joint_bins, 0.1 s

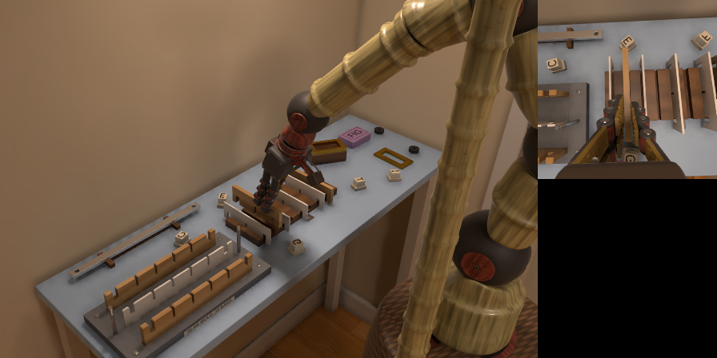R joints -27 -15 36 116 -6 21 12, 461 212 95, 34 13 -93, 36 -93 0, 9. Torso joints 138. Camera -440 662 834, 74 -37 -56, -44 -90 2

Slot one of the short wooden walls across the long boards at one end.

122 125 124 127 125 137 136 0 128
